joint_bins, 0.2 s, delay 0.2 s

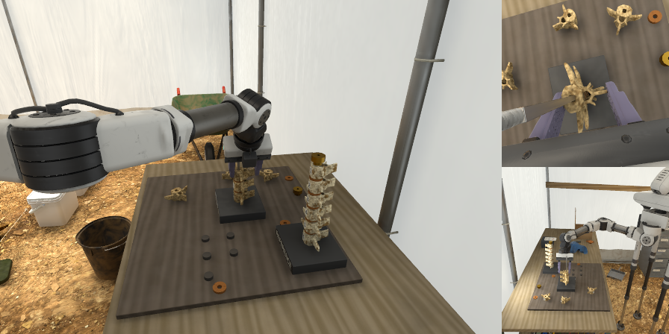R joints 72 95 -96 83 -63 65 -49, 806 -213 124, 28 38 -88, 81 -58 0, 55. Torso joints 680. Base. Camera 293 -732 502, 64 62 -45, 70 -72 0

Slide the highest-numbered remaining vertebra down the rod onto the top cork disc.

128 128 128 128 128 128 128 152 128 128 128 128
